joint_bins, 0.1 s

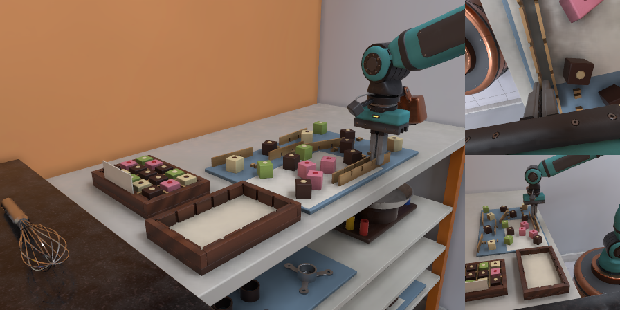R joints -3 -7 120 0 67 77, 558 24 34, 0 0 -100, 96 26 0, 3. Camera -91 720 371, 85 -41 -34, -45 -89 -3

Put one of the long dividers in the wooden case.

128 128 127 128 129 128 0
